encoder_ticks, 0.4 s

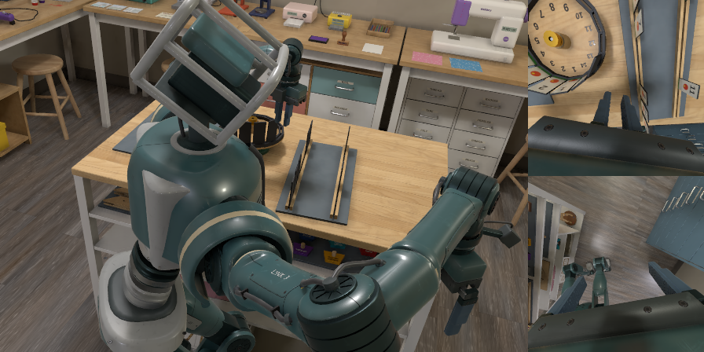R joints -7 120 25 116 -56 91 -145, 342 -337 254, 0 0 -100, 0 -100 0, 110. L joints 88 85 -68 112 -85 109 64, 356 429 180, -1 4 -100, 60 -80 -4, 19. Torso joints 314. Base. Camera -115 -772 835, 28 78 -55, 95 -29 7
1973,3411,2330,3370,1408,3080,395,110,3045,3014,1269,3318,1082,3291,2780,19,314,0,0,2048

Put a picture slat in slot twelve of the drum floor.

1973,3410,2329,3371,1408,3080,395,110,3072,2910,1163,3442,1095,3185,3249,19,314,0,0,2048
